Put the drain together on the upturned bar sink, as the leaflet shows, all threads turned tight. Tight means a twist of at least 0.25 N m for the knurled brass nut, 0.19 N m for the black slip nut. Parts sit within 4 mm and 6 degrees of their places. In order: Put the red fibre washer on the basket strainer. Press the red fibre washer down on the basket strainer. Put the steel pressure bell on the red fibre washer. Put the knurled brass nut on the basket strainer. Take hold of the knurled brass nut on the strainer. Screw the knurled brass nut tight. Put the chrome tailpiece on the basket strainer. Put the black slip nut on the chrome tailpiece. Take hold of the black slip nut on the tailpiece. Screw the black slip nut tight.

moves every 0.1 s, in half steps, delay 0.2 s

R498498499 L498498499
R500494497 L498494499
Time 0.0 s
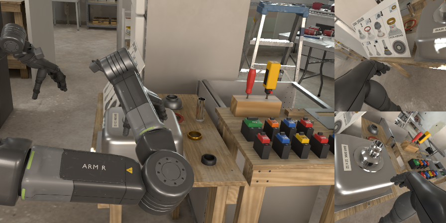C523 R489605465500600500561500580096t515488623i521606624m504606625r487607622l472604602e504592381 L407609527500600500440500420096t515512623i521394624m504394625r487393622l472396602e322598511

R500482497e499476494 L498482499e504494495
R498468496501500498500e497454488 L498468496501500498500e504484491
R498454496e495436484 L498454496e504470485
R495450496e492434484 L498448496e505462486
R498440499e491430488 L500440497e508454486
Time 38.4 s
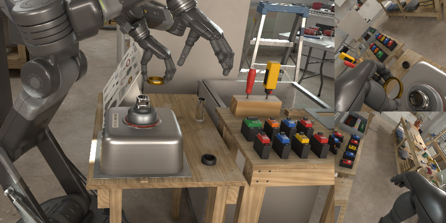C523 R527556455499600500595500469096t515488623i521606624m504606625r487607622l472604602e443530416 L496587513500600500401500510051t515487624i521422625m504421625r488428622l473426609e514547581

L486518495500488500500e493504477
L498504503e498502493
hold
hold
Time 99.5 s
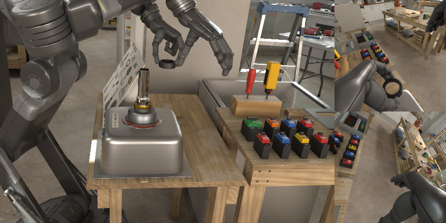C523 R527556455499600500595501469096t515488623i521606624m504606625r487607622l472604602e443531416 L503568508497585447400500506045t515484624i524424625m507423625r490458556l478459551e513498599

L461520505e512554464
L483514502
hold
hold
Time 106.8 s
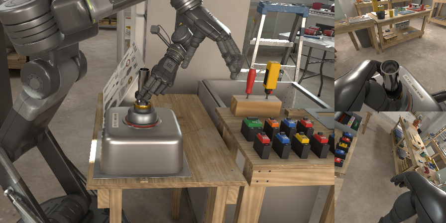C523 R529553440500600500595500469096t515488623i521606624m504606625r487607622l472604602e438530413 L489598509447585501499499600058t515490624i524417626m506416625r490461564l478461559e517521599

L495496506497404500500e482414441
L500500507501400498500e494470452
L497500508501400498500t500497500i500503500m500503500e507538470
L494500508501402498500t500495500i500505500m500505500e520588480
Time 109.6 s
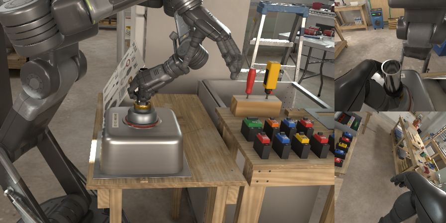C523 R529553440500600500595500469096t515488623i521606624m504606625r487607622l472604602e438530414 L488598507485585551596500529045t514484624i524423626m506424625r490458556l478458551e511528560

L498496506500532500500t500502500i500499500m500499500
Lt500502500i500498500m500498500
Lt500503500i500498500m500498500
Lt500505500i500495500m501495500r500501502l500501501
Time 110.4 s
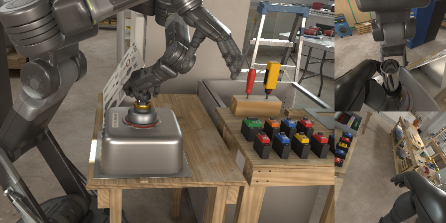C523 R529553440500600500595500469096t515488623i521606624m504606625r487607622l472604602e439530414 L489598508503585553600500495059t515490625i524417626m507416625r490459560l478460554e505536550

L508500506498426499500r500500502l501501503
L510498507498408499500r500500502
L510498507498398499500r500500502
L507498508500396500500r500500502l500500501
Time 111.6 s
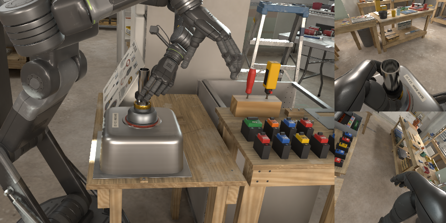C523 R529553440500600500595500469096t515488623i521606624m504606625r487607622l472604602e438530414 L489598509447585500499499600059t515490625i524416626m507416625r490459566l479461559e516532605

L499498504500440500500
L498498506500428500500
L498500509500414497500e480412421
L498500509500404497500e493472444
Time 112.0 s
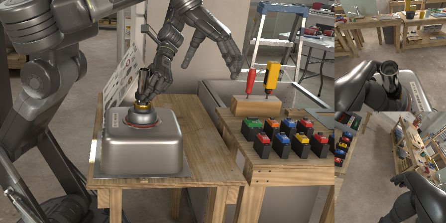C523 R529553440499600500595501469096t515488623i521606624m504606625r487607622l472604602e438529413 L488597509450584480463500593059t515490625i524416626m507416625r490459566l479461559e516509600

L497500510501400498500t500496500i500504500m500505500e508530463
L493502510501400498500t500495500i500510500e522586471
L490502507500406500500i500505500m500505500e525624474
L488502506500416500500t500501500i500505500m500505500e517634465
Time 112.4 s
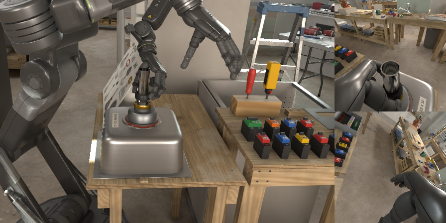C523 R528553440500600500595500469096t515488623i521606624m504606625r487607622l472604602e438529413 L489597509472585455415500553054t515488625i524419626m507419625r490459566l479461559e514500588

L492500504500442500500t501500500i500502500m500501500e506618479
L497498500500490500500t500494499i499505499m500502499r500500499l500499500e506574535
L501500498500536500500t501487499i499508499m500505499r500500497l500499498e508530589
L506498499499574502500t501485498i499509498m500507498l501500497
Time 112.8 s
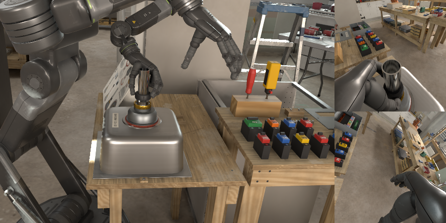C523 R529553440500600500595501469096t515488623i521606624m504606625r487607622l472604602e438529413 L488598510496585448400500508050t515487625i524423626m507422626r490459566l479461559e517522583

L507498498499592502500r500500497l501499497e495436599
L506498495499598502500t501486498i499511499m500508499r500500497l501499498
L505498494500600500500i499511499l500500498e489422521
L503496492499602502500r500500497l500500498e491426483
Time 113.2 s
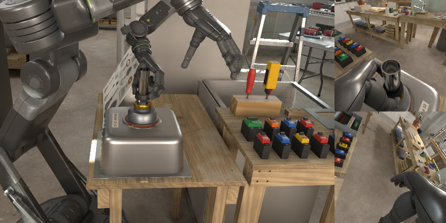C523 R529553441500600500595500469096t515488623i521606624m504606625r487607622l472604602e438529413 L489598509472585456415499553046t516484624i524423625m507423625r490459562l479460556e517521601

L500498493499604502500
L499498494499604502500r500499497l500499498
L498498493500604500500e498488410
L496496495502604501500
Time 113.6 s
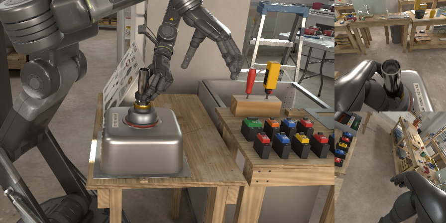C523 R529553440500600500595500469096t515488623i521606624m504606625r487607622l472604602e438529413 L489598509451585482466500594046t515485624i524424626m507424625r490459559l479460554e515507600

L494496495502604501500t501485498r499499498l500499498e502544416
L491498496502606501500e502574418
L492498497502606501500e498592420
L491498498502602501500e485586408
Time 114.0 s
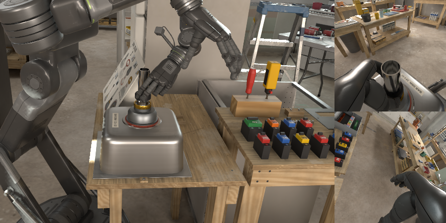C523 R529553440500600500595500469096t515488623i521606624m504606625r487607622l472604602e438529413 L489598508451585518534500594046t515484624i524424626m507424626r490458557l478459551e515508583

L490498500502602501500e471566397
L489498501500604500500e461560392
L490498503500602500500t501489499i499508499m500506499r500499500e456560406
L492498504503588500500t501496500i500502500m500502500e457556427
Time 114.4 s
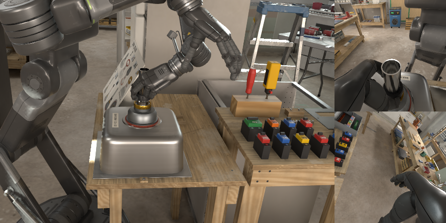C523 R529553440499600500595501469096t515488623i521606624m504606625r487607622l472604602e438529413 L489598508473585546586500551046t515484624i524424626m507423626r490458556l478458551e513524566

L494498505503568500500t500501500i500499500m500499500r500501500e466546446
L500498507501518498500t500501500i500499500m500499500r500501500e492528491
L505498506500470500500t500502500i500498500m500498500
L510498507500430500500t500502500i500498500m500498500
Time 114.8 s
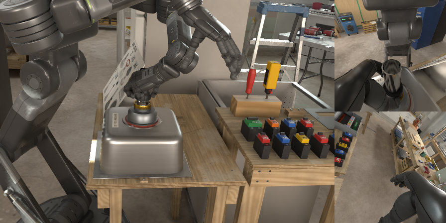C523 R529553440500600500595500469096t515488623i521606624m504606625r487607622l472604602e438529414 L488598507500585553600500500049t514485625i524422626m506422626r490458556l478458551e506533551

L510500507500408500500t500505500i500494500m500495500r500500501l500501501
L507498508500396500500t501503500m500495499r500502503
L505496506500394500500m500497499r500501506l501502505
L504496508498394499500i499500500m500500499r500501504l501501504
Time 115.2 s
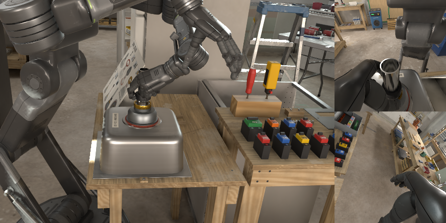C523 R529553440500600500595500469096t515488623i521606624m504606625r487607622l472604602e439529414 L489598508477585548590499544057t514489625i524418626m507417626r490458557l478459551e511536562

L503496510498394499500m500501500r500500503l501502504
L501496511498394499500i500501499r500500502l500500504
L501498511500396500500r500500502
L500498510497412500500r500500502l500500503e497438573
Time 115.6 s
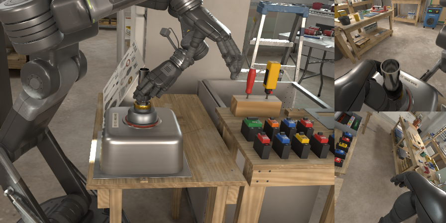C523 R529553440500600500595500469096t515488623i521606624m504606625r487607622l472604602e438529413 L489598508453585523541499591058t515490625i524417626m507416625r490460562l479461556e517534588

Re500500500 L495496506497426500500r500500502e496416535
L492494504497434500500r500500502e494380485
L492496504499430502500r500500502
L498496506499422502500
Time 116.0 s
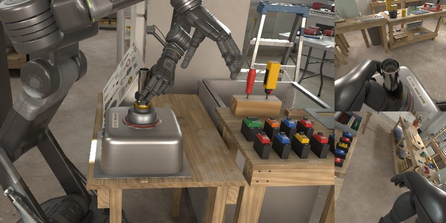C523 R529553440500600500595500469096t515488623i521606624m504606625r487607622l472604602e438529413 L489598509448585493486499599058t515490625i524417625m507416625r490460565l478461560e517522604

L501500508500412500500e480416424
L498500509500404497500e493474444
L497502510502400497500t500496500i500505500m500504500e508532460
L493502510501400498500t500495500i500506500m500505500e520586470
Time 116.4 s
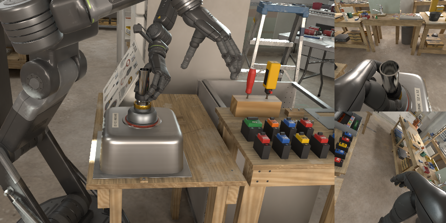C523 R529553440500600500595501469096t515488623i521606624m504606625r487607622l472604602e438529413 L488597508458584466437499578058t515490625i524417625m507416625r490460566l478461560e513500592

L491502508501406498500m500505500e523626473
L489500504501418498500t500496500i500505500m500505500e517634468
L493500502500444500500t500501500m500505500e506616482
L497498500500490500500t500496500i499502500m500501500r500500499e504576534
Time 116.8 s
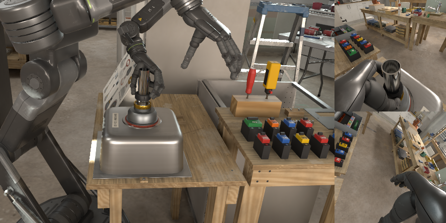C523 R529553440500600500595500469096t515488623i521606624m504606625r487607622l472604602e438529413 L489598510487585449403500524049t515486625i524422625m506422625r490460566l478461560e516511586

L503500500499536502500t501490499i499504500m500503499r500500497l501499498e504528586
L506498499499574502500t501485498i499506499m500506498
L507498498497592500500i499507499r500500497l501500497e494436596
L507498498498598499500t500485498i499510499m500509499r500500497l501500497
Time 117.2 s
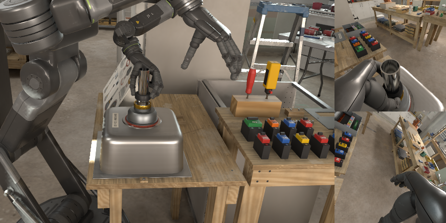C523 R529553440500600500595500469096t515488623i521606624m504606625r487607622l472604602e438529413 L488598509487585450403499524047t515484625i524423625m506423625r490460564l479461559e517526590

L506498495500602500500r500500497
L505496494499602502500r500500497l500500498
L503496492499606502500t499485498m499508498r500500497l500500498
L502498494499606502500e497460425
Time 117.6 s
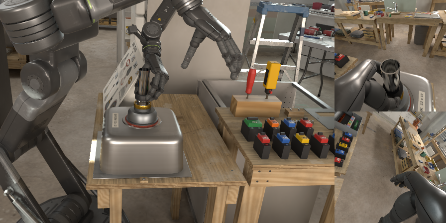C523 R529553440500600500595500469096t515488623i521606624m504606625r487607622l472604602e438529413 L489598509460585467436499577045t516484625i524424626m507423625r490460561l479461555e516514604

L500498493500604500500r500499498l500499498
L499498494500604500500e499510409
L496498495500604500500e501544413
L494498495500604500500r500499499l500499499e501570423
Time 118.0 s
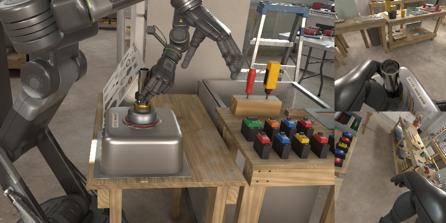C523 R529553440500600500595500469096t515488623i521606624m504606625r487607622l472604602e438529413 L489598508447585500500500600045t515484625i524424626m506424625r490460558l479460553e515505591

L494498495502604501500e497588422
L492498497502604501500e485590411
L491498498502604501500r499499499l500499499e471572400
L490498500500604500500e462566395
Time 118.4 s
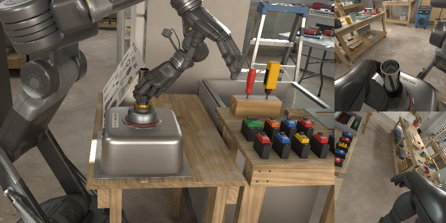C523 R529553440500600500595500469096t515488623i521606624m504606625r487607622l472604602e438529413 L489598508460585534564500577045t515484625i524424626m506424625r490459557l478459552e515517575

L492498501501602498500t500488498i499506499m500506499e454560405
L493498502501588498500t500496500i500502500m500502500r501500500e458560423
L495498504501570498500t500501500i500499500m500499500r501501501l500501501e464542445
L496498505500542500500t500502500i500499500
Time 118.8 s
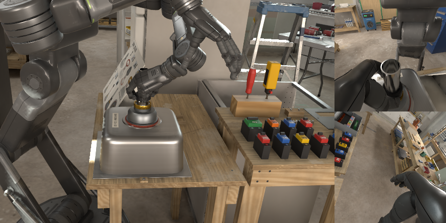C523 R529553440500600500595500469096t515488623i521606624m504606625r487607622l472604602e438529413 L488598508490585552598500520046t515484625i524424626m506423625r490458556l478458551e509530557

Lt500502500i500499500m500499500
Lt500503500i500498500m500498500
Lt500505500i500494500m500495500r500500501l501500501
Lm500494500r500501504l500500503
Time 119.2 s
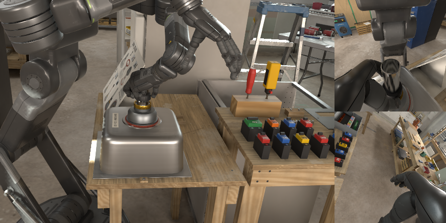C523 R529553440500600500595500469096t515488623i521606624m504606625r487607622l472604602e438529414 L488598508503585553600500495050t515486625i524422626m506421626r491459557l478459552e505535550

Lt500502500i499497500m501497500l500500503
Lr499500506l501502505
L495498504
Lm500501500
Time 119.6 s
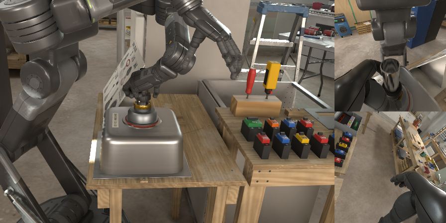C523 R529553440500600500595500469096t515488623i521606624m504606625r487607622l472604602e438529413 L488598508503585553600500495059t515490625i524416626m506416626r491460561l478459555e505535550

Lt500499500r500500502l500500502
hold
hold
L500498503500478500500e510522520
L505498504500452500500
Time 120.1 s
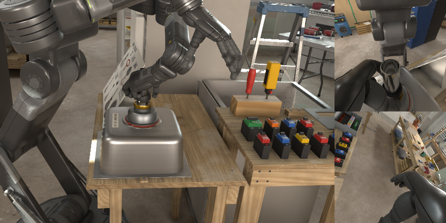C523 R529553440500600500595500469096t515488623i521606624m504606625r487607622l472604602e438529413 L488598508503585553600500495058t515490625i523416626m506417626r490460566l479461559e505535550

L508498506500424500500
L510496507500408500500
L507498508500398500500
L507498508500396500500
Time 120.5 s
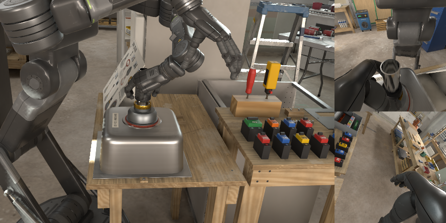C523 R529553440500600500595500469096t515488623i521606624m504606625r487607622l472604602e438529413 L488598508485585551596499529058t515490625i523416626m506417626r490460566l479461559e509538558

L504498508498396499500
L504498511498396499500
L503498512498396499500
L501498511498398499500e501456611
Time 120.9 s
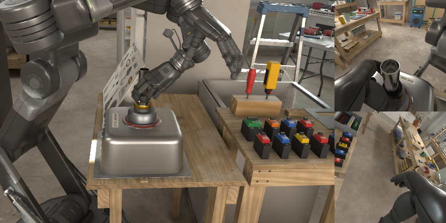C523 R529553440500600500595500469096t515488623i521606624m504606625r487607622l472604602e438529413 L489598508457585530556499583058t515490625i523416626m506417626r490460566l479461559e516538583

L500498510497416500500e498444582
L495496506497434500500e499424537
L495496504499448502500e500390487
L496496502499450502500
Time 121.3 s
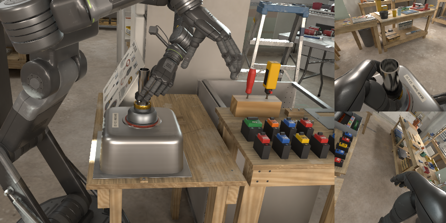C523 R529553440500600500595500469096t515488623i521606624m504606625r487607622l472604602e438529413 L489598509447585499498499600058t515490625i523416626m506417626r490460566l479461559e516531605

L498498503500440500500
L497500508500426500500e478384420
L498498509500414497500e480420427
L497500510500404497500e493482447
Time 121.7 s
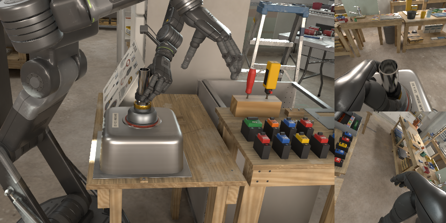C523 R529553440499600500595501469096t515488623i521606624m504606625r487607622l472604602e438528413 L488598509450584480462499592058t515490625i523416626m506417626r490460566l479461559e516509599

L496498509501400498500t500497500i500504500m500505500e510538464
L493502510501398498500t500491500i500509500e521594469
L492502507501406498500t500496500i500504500m500506500e523630473
L489502504500418500500t500496500i500505500m500506500e514638465
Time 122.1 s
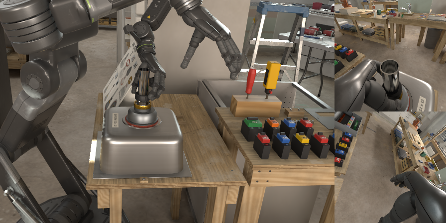C523 R528553440500600500595500469096t515488623i521606624m504606625r487607622l472604602e438529413 L488598509472585455414500552054t515488625i523419626m506419626r490460566l479461559e514501588

L493500502499446502500t500498499i500502499m500502499e506618489
L496498499499496502500t501492499i500505499m500502499r500500498l500500499e504570541
L501498498499542502500t502486498i499508499m500505498r500500497l501500497e504520591
L507498498497576500500t502486498i499509499m500507499
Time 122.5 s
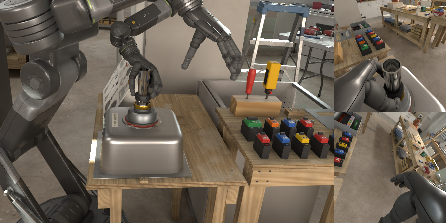C523 R529553440499600500595501469096t515488623i521606624m504606625r487607622l472604602e438529413 L488598510496585448400500508047t515484624i524422626m507422626r490460566l479461559e517524584

L508498496497592500500t502485498i499511499m500508499r500500497l501499497e494434594
L506498495500598500500r500500497e489422557
L503498492500600500500l500500498e489420517
L502498491499602502500r500500497l500500498
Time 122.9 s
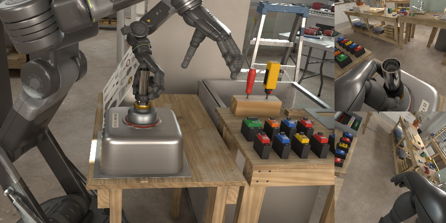C523 R529553441500600500595500469096t515488623i521606624m504606625r487607622l472604602e438529413 L489598510472585456416500554045t515483624i524423626m506423625r490460562l479460556e517521601

L499498492500604503500
L496498492500604503500i499509498m500506498r500499497l500499498
L495498494502604501500
L493498492500606503500e499514406
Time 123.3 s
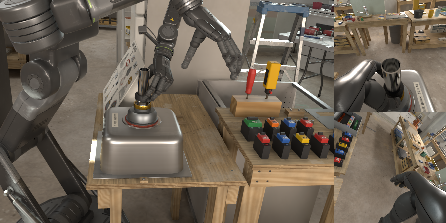C523 R529553440499600500595501469096t515488623i521606624m504606625r487607622l472604602e438529413 L490598509451585483468500595045t515484625i524423626m506424625r490460559l479460554e515508600

L490496493502606501500i499509499r500499499l500499498e503552414
L489496494500604503500e503580424
L488498496502602501500e497588422
L488498499502604501500m500506499r499499499e484588412
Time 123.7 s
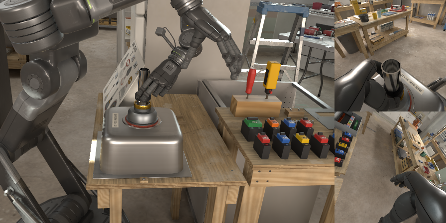C523 R529553440500600500595500469096t515488623i521606624m504606625r487607622l472604602e438529413 L489598508451585519536499593045t515483625i524423625m506424625r490458557l478459551e515509582

L487498500502604501500e471574400
L486498502502604501500e461568400
L485498503502600501500t502490498i499507499m500505499e455562410
L488498506502588501500t501497500i500502500m500501500e458558430
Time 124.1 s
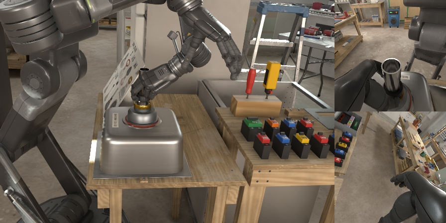C523 R529553440500600500595501469096t515488623i521606624m504606625r487607622l472604602e438529413 L489598508474585546587499549045t514483625i524423625m506423625r490458556l478458551e513524566

L491498506502564501500t501500500i500499500m500499500e467548454
L497498508500514500500t501501500i500498500m500498500
L502498507500466500500t500501500i500498500m500498500
L507500508500426500500t500502500i500497500m500498500
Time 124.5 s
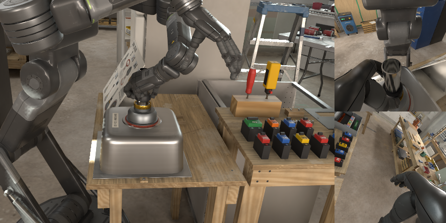C523 R529553440500600500595500469096t515488623i521606624m504606625r487607622l472604602e438529413 L488598508500585553600500500048t514485625i523422625m506422625r490458556l478458551e506535552

L508500506500408500500t500505500i500495500m500495500r500500502l500501501
L507498508498398499500t501504500i500496500r500501504l500502504
L505496506498396499500m501496500l500501503
L504496508497394500500m501500500r500502506l501501505
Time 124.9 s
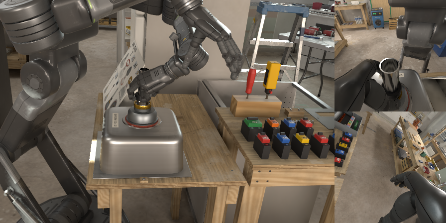C523 R529553440500600500595500469096t515488623i521606624m504606625r487607622l472604602e439529414 L489599508476585548589499546056t514489625i523418625m506417625r490458557l478459551e511537564

L503496510497394500500m500501500
L501498511498394499500r500501505l500500503
L500498513500400500500r500500502l500500502
L500496510497412500500r500500502e497434576
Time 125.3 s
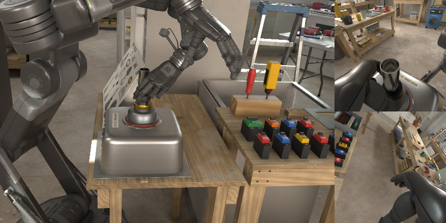C523 R529553440500600500595500469096t515488623i521606624m504606625r487607622l472604602e438529413 L489599509452585521539499592059t515490625i523417625m506416625r490460564l478460557e517535590

Re500500500 L495494506496426502500l501500501e497398523
L492494504497432500500l501500501e496362472
L494496505499428502500e484350432
L498498506500420500500e477376415
